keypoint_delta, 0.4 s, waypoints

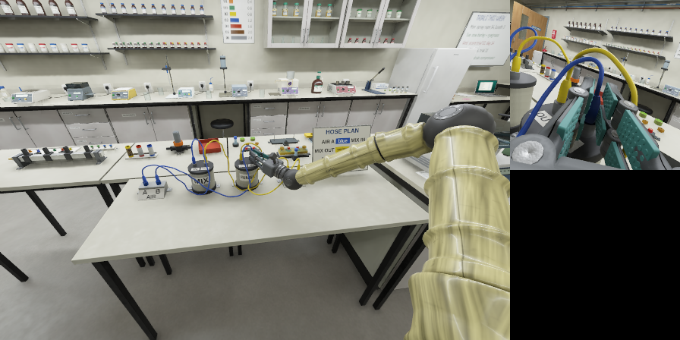R -4 429 812, -71 -12 70, 70 1 71, 14. Base. Head -20 32. Camera 599, 0 53 85, 100 0 0

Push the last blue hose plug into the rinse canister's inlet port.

R502498500487501487512501511 B500500500 E500500
